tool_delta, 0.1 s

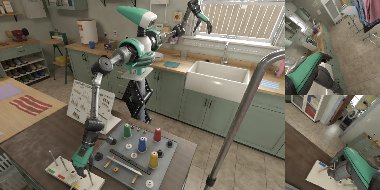R -249 683 411, 1 100 -1, -45 0 -89, 10, tips 15 29 124, 15 64 126, 7 44 72, -10 40 66, -22 39 59. L 473 226 1304, 0 100 1, -91 0 42, 96, tips 15 12 123, 21 -106 124, 4 -106 125, -13 -107 122, -28 -104 102. Base. Camera 826, 0 53 85, 100 -1 0

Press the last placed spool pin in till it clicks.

R506496502500500500501t500500500i500500500m500500502r500500499l500500500 L500500500 B500500500
